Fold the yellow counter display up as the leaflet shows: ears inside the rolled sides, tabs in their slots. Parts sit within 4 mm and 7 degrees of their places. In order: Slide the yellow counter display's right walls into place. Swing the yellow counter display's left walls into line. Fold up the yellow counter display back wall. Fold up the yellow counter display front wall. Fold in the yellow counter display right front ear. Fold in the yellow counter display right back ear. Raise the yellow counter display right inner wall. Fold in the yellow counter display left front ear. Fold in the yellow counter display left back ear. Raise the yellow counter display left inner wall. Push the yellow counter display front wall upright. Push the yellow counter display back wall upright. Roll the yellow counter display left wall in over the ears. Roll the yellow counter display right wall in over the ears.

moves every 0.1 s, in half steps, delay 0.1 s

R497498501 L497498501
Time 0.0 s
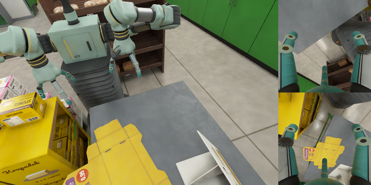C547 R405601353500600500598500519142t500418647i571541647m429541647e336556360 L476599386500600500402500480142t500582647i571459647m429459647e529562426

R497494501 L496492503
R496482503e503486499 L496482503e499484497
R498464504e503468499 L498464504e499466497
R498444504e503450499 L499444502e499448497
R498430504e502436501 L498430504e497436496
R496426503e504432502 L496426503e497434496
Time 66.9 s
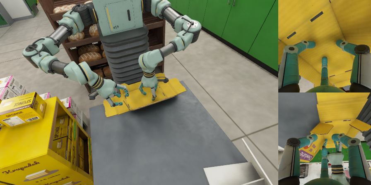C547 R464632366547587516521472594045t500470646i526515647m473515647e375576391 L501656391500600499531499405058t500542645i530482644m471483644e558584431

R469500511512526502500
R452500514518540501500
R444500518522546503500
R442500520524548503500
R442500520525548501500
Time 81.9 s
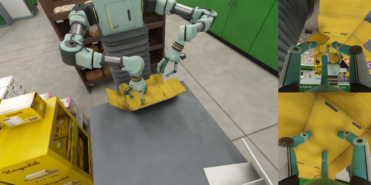C547 R485655386499600501467499594076t500454646i539523647m460523646e419573385 L523634412453587484574528439044t500530646i526485647m474485647e594588476

L561522370500500500500
L561524368
Rm488499502 L555534383
L543552409
Ri498497501 L522566450
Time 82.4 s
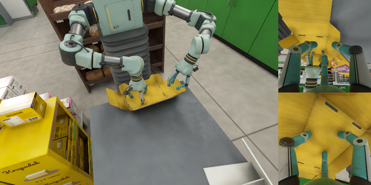C547 R485655386500600500467499594076t500454647i539523647m460523647e419573385 L535639387452587485573529438044t500530646i526485647m474485647e588589462

L499572496
L484558526
L481528536
Rt500500499 L481500536
Rm488500501 L481480534
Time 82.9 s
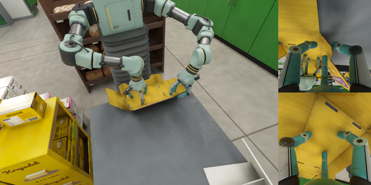C547 R485655386500600501467499594076t500454647i539523647m460523647e419573385 L536650385453587484573529439044t500530646i526485647m474485647e585594461

L479472535
L472468535
Rt500500501i499497501 L465466533
L458468529t500499500
L452470521t500498500
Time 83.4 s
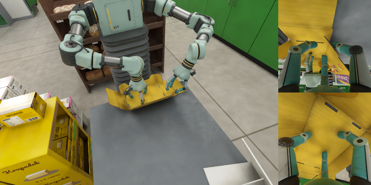C547 R485656386499600501467499594076t500454646i539523646m460523646e419573385 L531646391453587484574528439045t500531647i526485647m474485647e588593465

L448476513
L446482504496508501500
L448490499489520503500
L454498494480530502500t500498499
L459506490476536503500
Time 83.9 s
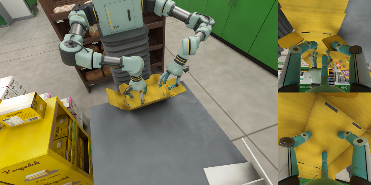C547 R485656386500600501467499594076t500454647i539523646m460523646e419573385 L522641394452586484572527436045t500531647i526485647m474485647e587593463

Ri500497501 L465512485472540502500
L470518480472540502500
L476522476470540501500t500499500
L482526471470540501500
L487524473474534502500
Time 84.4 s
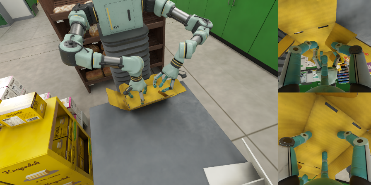C547 R485656386500600501467499594076t500454647i539523646m460523646e419573385 L515644391447583482552515416043t500529646i526485647m474485647e584596461

L495516482483522501500t500501501
L501502498496504501500
L506486514511486499500
Ri501497501 L515476527521472498500t500501500
L526472531528464498500t500502500
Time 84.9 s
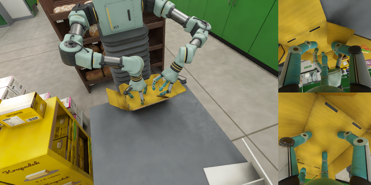C547 R485656386500600500467499594076t500454647i539523646m460523646e419573385 L514646389444581481541507409043t500529647i526485647m474485647e583597460

Rm489499502 L537472528530460499500
L546474520530460499500
Rt500499501 L553470506528460498500
L556468488528460498500
Ri501496502 L554460473524466497500
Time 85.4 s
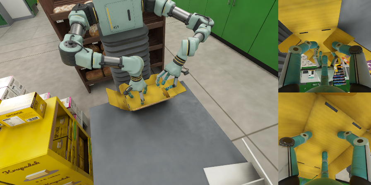C547 R485656386500600501467500594076t500454647i539523646m460523646e418573385 L521641393449584483563522425044t500530647i526485647m474485647e587593464

Rt500499500 L548452460
L535454462509488499500t500499500
L518466474
hold
hold
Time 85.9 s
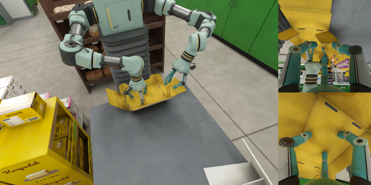C547 R485655386500600501467499595076t500454647i539523647m460523647e419573385 L530633388453587484574529439044t500530647i526485647m474485647e587587460

Ri502497501m488499501
hold
hold
L510500514505488504500
L521500527510474507500
L529500542515460511500
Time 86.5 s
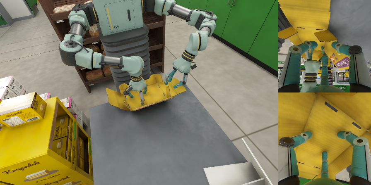C547 R485656386500600501467499595076t500454647i539523646m460523646e419573385 L530632388453587484574529440044t500530647i526485647m474485647e587586460

L533500550517454512500
L534500552519454512500
L534502552519454512500
L534502552519454514500e529498570
L534502554521452515500
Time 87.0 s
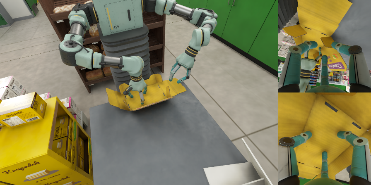C547 R485656386500600501467499595076t500454647i539523646m460523646e419573385 L536632396452585480585540466044t500530647i526485647m474485647e593588472

L533504556521452515500
L534504559521454515500
Ri503497502 L534508561521454515500
Rm488499502 L533512564520454517500
L528528571518458516500
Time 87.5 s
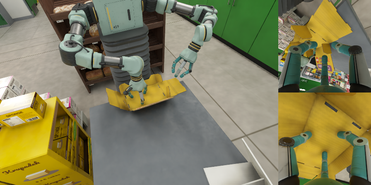C547 R485656386500600501467499595076t500454647i539523646m460523646e419573385 L543633407451583476586551500044t500530647i526485647m474485647e598587487

L524548579515466513500
L512582571512478510500
L502606555507488504500
Ri503498501 L496612534
L491598516
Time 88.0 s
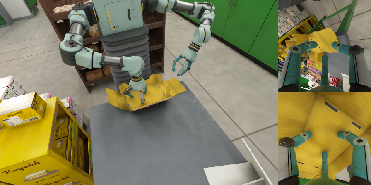C547 R485655386500600501467499595076t500454647i540522647m461523647e419573385 L547644421449582473579557523044t500530647i526485647m474485647e600588502

L482566503
L473536494
L466514489
Rm487499501 L464500487
L470476489
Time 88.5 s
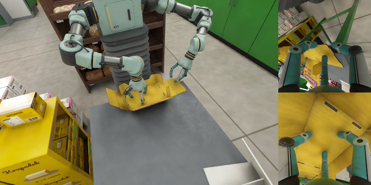C547 R485655386500600501467499595076t500454647i540523646m461523647e419573385 L543657422449582473579557524044t500530647i526485647m474485647e598594502

L478450491
L478428489
L476414484
L468412474
Rt500500501 L462414461
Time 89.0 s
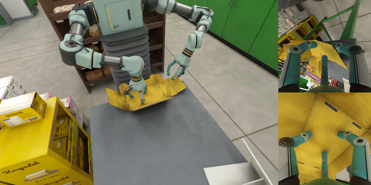C547 R485656386500600501467499595076t500454647i540523646m460523646e419573385 L539649420450582473579556524044t500530647i526485647m474485647e598593499

L456422447
L452430439
L445440435e481496413
L438450437t500499499
L431460439
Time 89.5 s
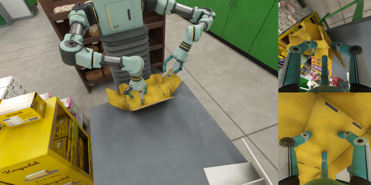C547 R485655386500600500468500595076t500455647i540523646m459523646e419573385 L530634411450582473579556524045t500531647i526485647m474485647e596591486

Rt500499500m489499502 L428470442t500498499
L424480449
Rt500498500m490499502 L423490459
L426500469
Rm491500502 L436508476
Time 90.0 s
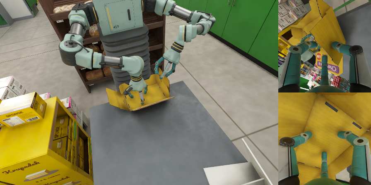C547 R485655386500600501468499595077t500455647i540523646m458523646e419573385 L517628400450582473579556524044t500530646i526485647m474485647e590592469

L457508485t500498500
L481504492
Rm492500502 L527496508
L568490523
Ri503497502 L605496534t500499500
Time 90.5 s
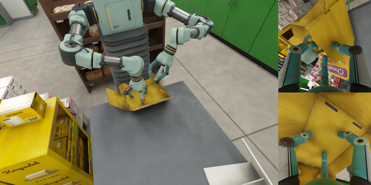C547 R485655386500600501468499595077t500454647i540523646m459523647e419573385 L510629398450582473579556524044t500529646i526485647m474485647e586594464

Rm493500502 L623506542
L631522544
L627528543t500501500
L592524533
Rm493501502
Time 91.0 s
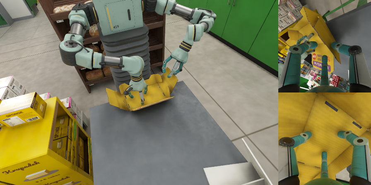C547 R485655386500600501468499595077t500454647i541523647m459522647e419573385 L532631405450582473579556524043t500529646i526485647m474485647e596591482

Ri501498501 L519506508500500500500
Rm493501501
hold
Rm493502501
R493526502t500497500i502499501m492503501 L502498501t500501500
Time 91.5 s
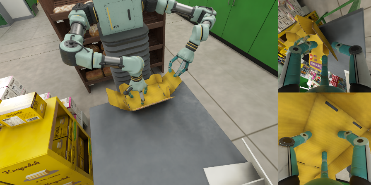C547 R485655386500600501467499595077t500454647i541523647m459523647e419573385 L539633408449582473579557524044t500530646i526485647m474485647e597590487

R493510502498502499500 L519500506
R493488504500508500500t500493500i505500501m489504501 L542502513t500503500i502499500m498498500
R491468508501518502500m489505501 L563504519
R492450512503528503500i508502501m488506500 L574504525499504497500t500504500i504498500m496498500
R490440518503538503500i503503499m498502499 L570504526494514494500t500503500i503498500m497498500
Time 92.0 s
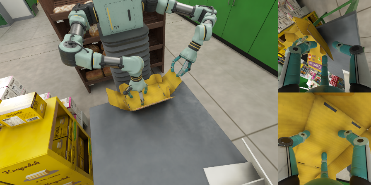C547 R484655386499600502471498596087t500448647i544523647m452525648e418573385 L544634409449582473579557524048t500532646i527484647m473484647e599588491

R490446520505544506500t500498500i502504499m502501499 L560506523488524490500t500504500i503498500m496498500
R487458521506548506500m504500499 L547510517483534486500t500503500i503498500
R488468519508550507500t500497500i502503500m502500500 L541512510482540484500t500504500i503498500m496498500
R488476519508550509500 L536512507480542483500i503498500
R489482522508550509500t500497500i502502500m499501500 L530512505480544483500t500503500i503498500m496498500
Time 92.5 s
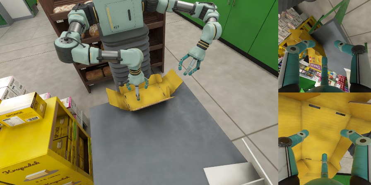C547 R483646390497600505499495600094t500445647i547527647m452528646e416568384 L556636413450583474585553507058t500537647i532481647m468481647e600585497

R491484522506550508500 L526512504480544483500t500502500
R491486522506550508500t500498500i502501500m498501500 L525514501480544483500t500503500i503498500m497498500
R489488522505550510500m498501500 L522514496480544483500t500503500
R491490522503550509500t500498500i502501500m498501500 L521516494479546485500t500504500i504498500m497498500
R491492522503552509500 L517516491479546485500
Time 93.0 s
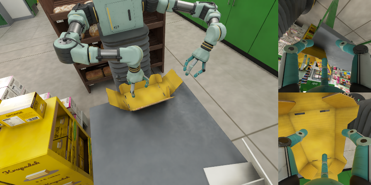C547 R481643394494599511532491594099t500442647i550529647m450529647e416569384 L562639413452585478587542475067t500542646i536479647m464479647e600584496

R495494524502552507500t500498500i502501500m498501500 L516516488479546487500t500503500i503498500m497498500
R494494525500552506500 L515518486481546488500i502499500
R496498526499550504500 L514520483481546488500t500503500i503498500m497498500
R498506527497550503500 L510520480481546488500
R501518525498548501500 L511520478478546489500t500504500i503498500m497498500
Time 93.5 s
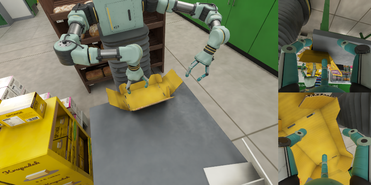C547 R480642398494599514563493578104t500440647i552530647m448530647e415572384 L565643410453586481577530444075t500546646i539477647m460477647e599586492

R501540523496540501500 L509520478478546489500
R501558517496528501500 L508522475478546491500t500503500i503499500m497498500
R499560510496514501500 L506522473480546492500t500502500
R498550506 L504520474480544492500i502499500
R498536501501502502500 L504514480485532493500m499500500
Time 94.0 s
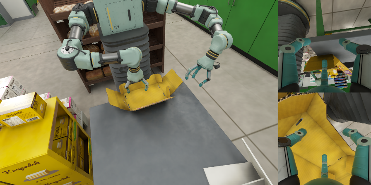C547 R481649402496599513580495560104t500440647i552530647m448530647e414579385 L568647406453587483558516420084t500550646i543475647m457475647e598587486

R499528504506504506500
R501522502510506509500
R501520502512506510500
R497520497512494510500
R492520491513480506500
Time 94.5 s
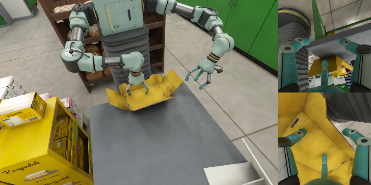C547 R482654402494599516582496557102t500440647i552530647m450529645e416582386 L568649403453587484546509412085t500551646i544475647m456475647e597588483

R490520486513468506500m497502502
R488520484513460504500m495502503
R486520483513458504500m494503503
R486520483513456506500i499499500m492503503 L498498501
R489520482513454506500m491503503
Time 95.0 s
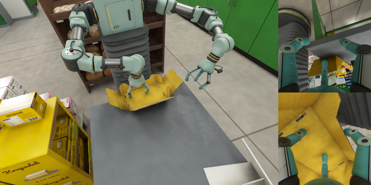C547 R481654399493598520570491571102t500440647i553531647m453528645e417581386 L568649403453587484546509412085t500551646i544475647m456475647e596588482

R491520481512450508500i498498500m490503503
R494522479510448507500m490504502
R496524480510448507500i497496500m489504501
R496524486t500498500m488505501
R495524494506480506500i497494500m488505500
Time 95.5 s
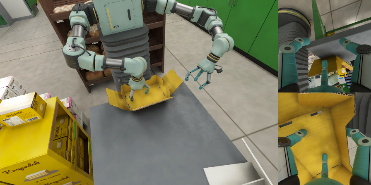C547 R481654394487597521546487588102t500442646i554533646m452528647e421577386 L568649403453587484546509412085t500551646i544475647m456475647e596588482

Ri497493500m487506500
Rt500496501
Rt500495501i497492501m486506500
R493526502504496507500i497491501m485507500
Rt500494500m484507499
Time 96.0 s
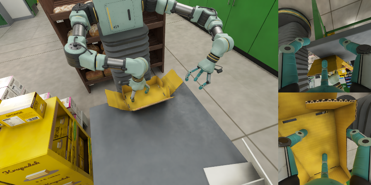C547 R481653393485597521540486591101t500443647i553533646m451528647e422576386 L568649403453587484546509412085t500551646i544475647m456475647e596588482

R493526502i496490500
Rt500493500m483508498 L496498499
Ri496490500m482508498 L485500495
Rt500492500m482509498 L471502493
Ri496490500m481509497 L450504487
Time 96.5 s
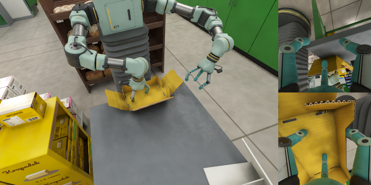C547 R481653393485597521540486591101t500442647i552531646m451528647e422576386 L568649403453587484546509412085t500551646i544475647m456475647e596588482

Rm480510497 L439502481
Rt500491500 L443494476497502503500
Rm480510497 L456484474494506506500
L468476474491508508500
Rt500491499i496490501 L475472473489510509500
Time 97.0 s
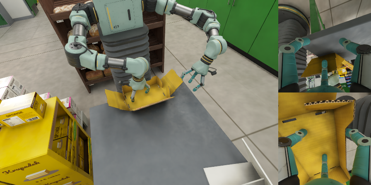C547 R481653394484597521540487591102t500442647i552530646m449529647e423576386 L558649400452586484545508411085t500551646i544475647m456475647e595591479

Rm481509497 L475474473488510513500
Rt500490499 L473476473486510517500
L471480472485510521500
Ri496492500 L468480469485512522500
L459484464487516523500
